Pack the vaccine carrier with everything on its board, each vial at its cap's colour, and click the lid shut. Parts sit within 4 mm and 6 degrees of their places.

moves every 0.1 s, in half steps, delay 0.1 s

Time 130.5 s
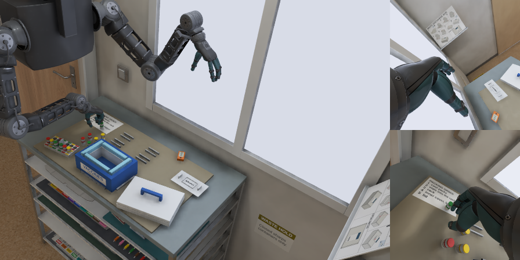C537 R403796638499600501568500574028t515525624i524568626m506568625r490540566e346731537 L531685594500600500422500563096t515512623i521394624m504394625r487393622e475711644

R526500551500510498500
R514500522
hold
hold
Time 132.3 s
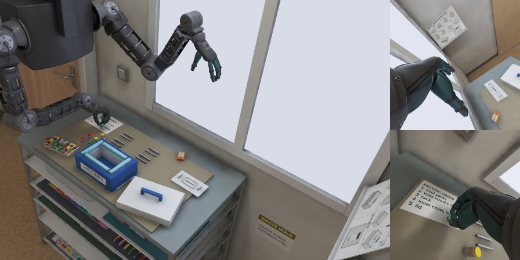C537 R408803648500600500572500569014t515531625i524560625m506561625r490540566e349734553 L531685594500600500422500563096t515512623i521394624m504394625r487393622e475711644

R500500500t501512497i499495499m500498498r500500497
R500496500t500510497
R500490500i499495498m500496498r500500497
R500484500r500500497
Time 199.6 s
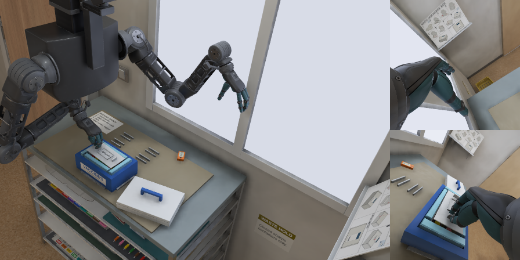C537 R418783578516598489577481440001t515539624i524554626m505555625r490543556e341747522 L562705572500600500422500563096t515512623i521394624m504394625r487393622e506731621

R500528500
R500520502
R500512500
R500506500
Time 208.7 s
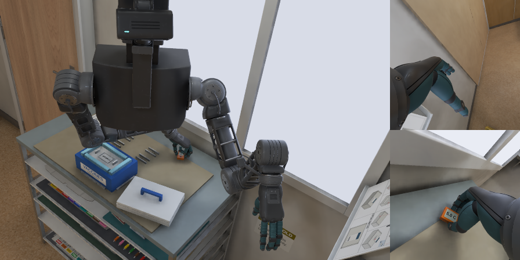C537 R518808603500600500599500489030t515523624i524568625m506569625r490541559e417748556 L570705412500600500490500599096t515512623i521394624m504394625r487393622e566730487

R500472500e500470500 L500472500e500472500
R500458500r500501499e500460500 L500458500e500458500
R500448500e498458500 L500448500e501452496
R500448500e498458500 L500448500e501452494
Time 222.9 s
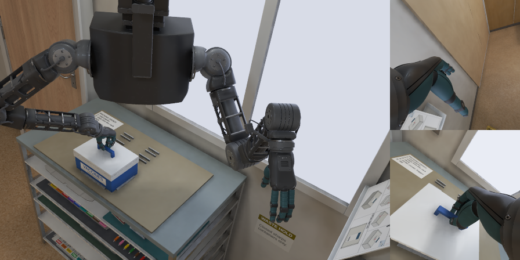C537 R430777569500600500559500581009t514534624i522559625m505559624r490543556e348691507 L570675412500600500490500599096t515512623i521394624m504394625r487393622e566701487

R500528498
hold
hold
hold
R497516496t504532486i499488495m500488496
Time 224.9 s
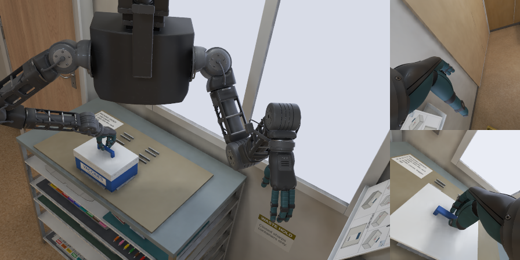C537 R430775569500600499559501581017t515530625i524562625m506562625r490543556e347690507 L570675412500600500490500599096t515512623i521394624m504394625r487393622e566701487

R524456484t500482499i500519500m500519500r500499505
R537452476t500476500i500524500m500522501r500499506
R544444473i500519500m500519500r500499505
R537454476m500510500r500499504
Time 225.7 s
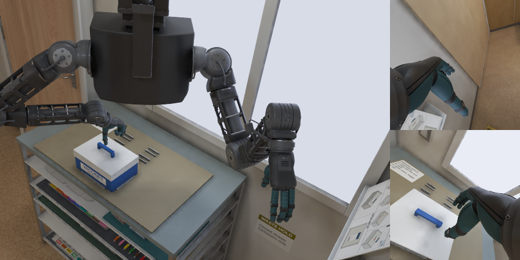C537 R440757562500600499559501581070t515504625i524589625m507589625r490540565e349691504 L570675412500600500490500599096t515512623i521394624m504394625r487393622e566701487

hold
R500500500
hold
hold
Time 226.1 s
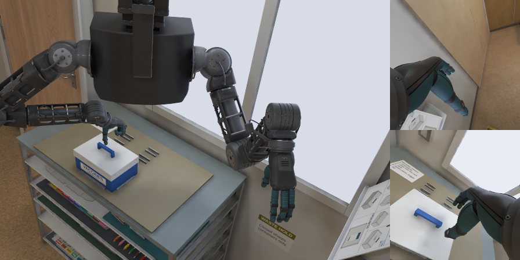C537 R440757562500600499559501581070t515504625i524589625m507589625r490540566e349691504 L570675412500600500490500599096t515512623i521394624m504394625r487393622e566701487

hold
hold
hold
hold
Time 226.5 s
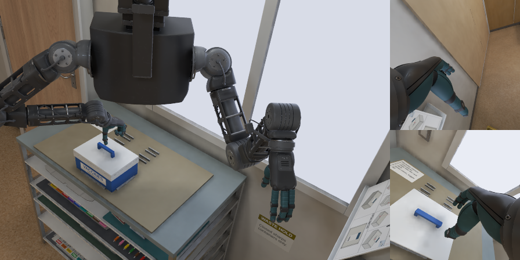C537 R440757562500600499559501581070t515504625i524589625m507589625r490540566e349691504 L570675412500600500490500599096t515512623i521394624m504394625r487393622e566701487

done
